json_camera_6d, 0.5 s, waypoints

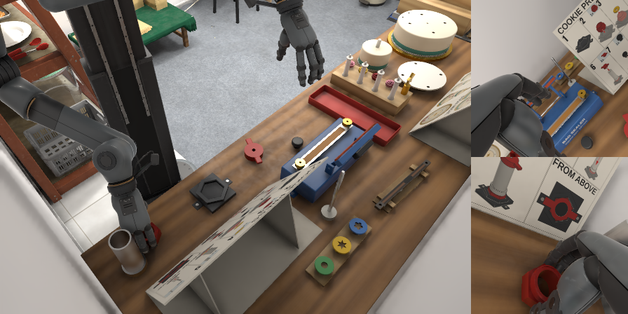R -224 193 880, 2 64 77, 34 72 -60, 54, tips 16 9 124, 27 80 125, 6 80 125, -13 40 67. L 149 -230 896, 2 64 77, -50 -66 56, 96, tips 17 13 122, 29 -106 123, 6 -107 125, -18 -107 121. Base. Camera 1621, -2 -64 -77
{"right": {"position": [-0.224, 0.193, 0.880], "rotation": [0.941, -0.271, 0.202, 0.337, 0.722, -0.604], "gripper": 0.054, "thumb": [0.016, 0.009, 0.124], "index": [0.027, 0.080, 0.125], "middle": [0.006, 0.080, 0.125], "ring": [-0.013, 0.040, 0.067]}, "left": {"position": [0.149, -0.230, 0.896], "rotation": [-0.867, 0.394, -0.305, -0.498, -0.660, 0.563], "gripper": 0.096, "thumb": [0.017, 0.013, 0.122], "index": [0.029, -0.106, 0.123], "middle": [0.006, -0.107, 0.125], "ring": [-0.018, -0.107, 0.121]}, "base": [0.000, 0.000, 0.000]}

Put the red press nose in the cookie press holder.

{"right": {"position": [-0.222, 0.185, 0.871], "rotation": [0.936, -0.282, 0.210, 0.350, 0.718, -0.602], "gripper": 0.036, "thumb": [0.018, 0.032, 0.121], "index": [0.026, 0.071, 0.124], "middle": [0.006, 0.069, 0.122], "ring": [-0.013, 0.040, 0.061]}, "left": {"position": [0.148, -0.230, 0.896], "rotation": [-0.867, 0.394, -0.305, -0.498, -0.660, 0.562], "gripper": 0.096, "thumb": [0.017, 0.013, 0.122], "index": [0.029, -0.106, 0.123], "middle": [0.006, -0.107, 0.125], "ring": [-0.018, -0.107, 0.121]}, "base": [0.000, 0.000, 0.000]}
